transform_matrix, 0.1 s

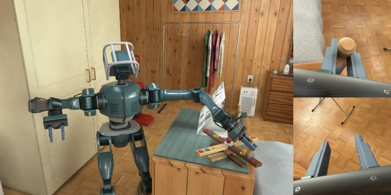R 415 -378 1024, 81 7 -58, 8 -100 0, 41. L 695 513 984, 65 50 -57, 61 -79 0, 16. Base. Camera 1465 -226 1544, -91 26 -31, 27 96 -1
right matrix: 0.575 0.081 0.814 0.415 0.046 -0.997 0.066 -0.378 0.817 -0.001 -0.577 1.024; gripper: 0.041
left matrix: 0.454 0.611 0.649 0.695 0.351 -0.792 0.500 0.513 0.819 0.001 -0.574 0.984; gripper: 0.016
base: 0.000 0.000 0.000

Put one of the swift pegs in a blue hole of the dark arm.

left matrix: 0.455 0.611 0.648 0.695 0.350 -0.792 0.500 0.513 0.819 -0.001 -0.574 0.981; gripper: 0.015
